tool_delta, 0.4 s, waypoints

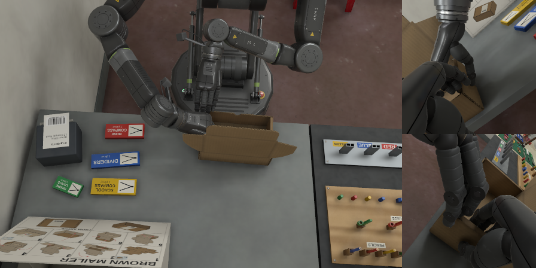R 33 1130 525, 11 99 6, 99 -12 3, 5, tips 17 39 123, 21 59 125, 4 59 124, -13 57 121, -27 56 109. L 31 1100 618, -5 96 -28, 15 28 95, 83, tips 15 2 124, 21 -95 125, 3 -98 123, -12 -96 122, -27 -93 108. Base. Camera 1920, 3 91 41, 100 -3 0

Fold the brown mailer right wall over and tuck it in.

R500500502500500500495t501508497i499489496m500499499r500499500l500500500 L498503513495500500498i500501501m503505505r500500500l500496498 B500500500
